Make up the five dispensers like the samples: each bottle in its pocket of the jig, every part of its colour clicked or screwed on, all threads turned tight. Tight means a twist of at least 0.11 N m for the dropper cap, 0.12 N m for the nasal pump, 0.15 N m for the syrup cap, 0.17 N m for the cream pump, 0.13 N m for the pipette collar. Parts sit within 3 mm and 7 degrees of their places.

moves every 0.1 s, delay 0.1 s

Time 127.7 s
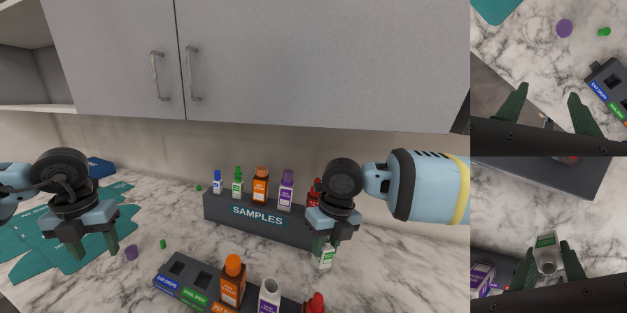C520 R555590327501600500599499514034e613525278 L420583317500600500598500520059e368534261

R449500516e457498525
R450500519e454499523
R449500519501502500500e453501520
R448500514501507500500e452502517
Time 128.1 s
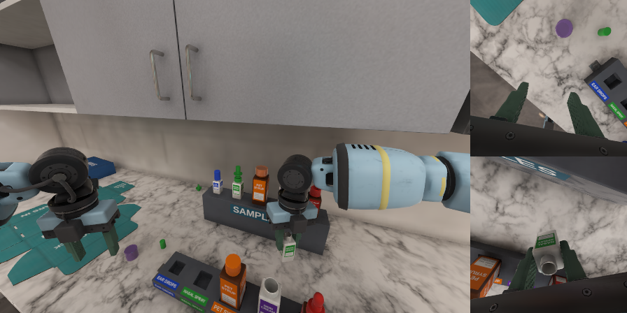C520 R533590333501600500599500514034e594523289 L420583317500600500598500520059e368534261

R447501509500511500500e452502513
R447501503500514500500e452501509
R447502496501516500500e454501506 Le500498499
R448504489501516500500e457502503
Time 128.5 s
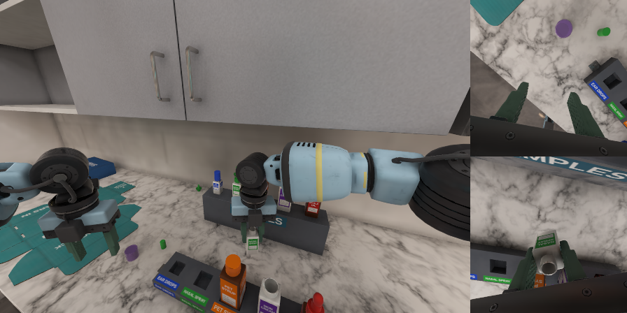C520 R510590337501600499600499499034e572524295 L420583317500600500598500520059e368534261

R449500484501516501500e461498499
R456504476500516501500e467498498
R462502472501514500500e474496496
R472502474500511500500e481496496
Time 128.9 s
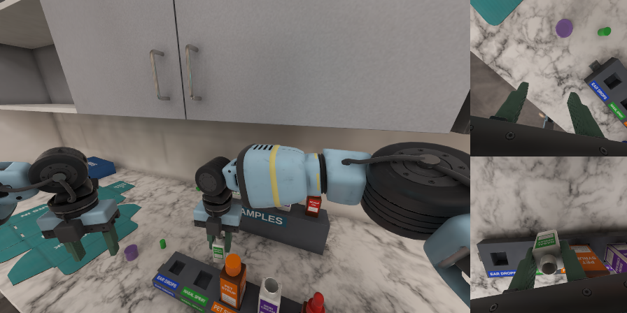C520 R488591330500600500597500475034e555524295 L420583317500600500598500520059e368533261

R481503480500508500500e488496496
R491501490
R498500497500501500500
hold
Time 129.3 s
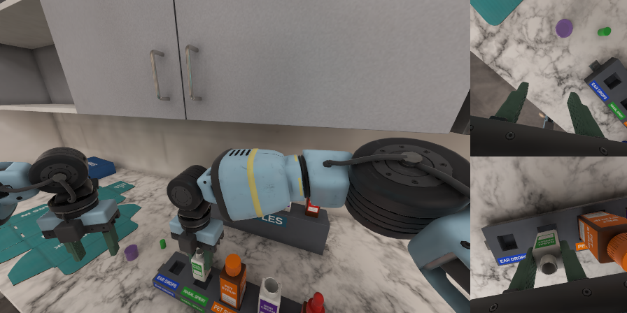C520 R479592322501600500593500464034e549523294 L420583317500600500598500520059e368533261

R500500500
R500502500
R500509501500501500500
R501516501500502500500
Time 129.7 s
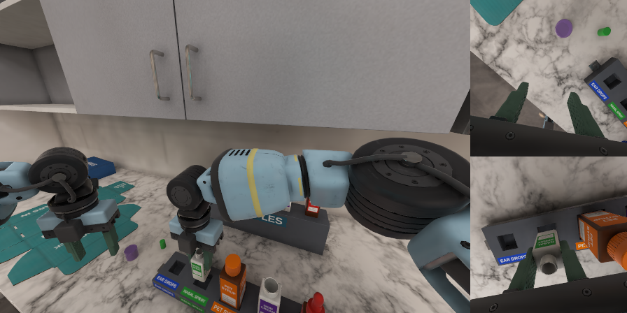C520 R479592322500600500593500463034e549523294 L420583317500600500598500520059e368533261

R501519501
R500517500
R500516500
R500514500
